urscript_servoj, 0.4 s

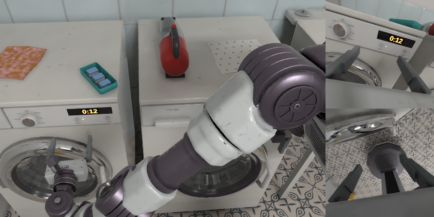R joints 1 -2 -42 110 -1 -113 43, 316 18 713, 0 0 -100, 0 -100 0, 104. L joints -12 44 -18 30 55 55 91, 357 652 761, 100 5 0, 5 -100 0, 104. Torso joints 705. Camera -221 401 1457, 71 -5 -70, -7 -100 0
servoj([0.0260, -0.0373, -0.7310, 1.9248, -0.0251, -1.9694, 0.7557]) # right
rq_move(0) # right
servoj([-0.2038, 0.7682, -0.3200, 0.5157, 0.9645, 0.9520, 1.5848]) # left
rq_move(1) # left
set_torso([0.705])

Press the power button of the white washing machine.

halt
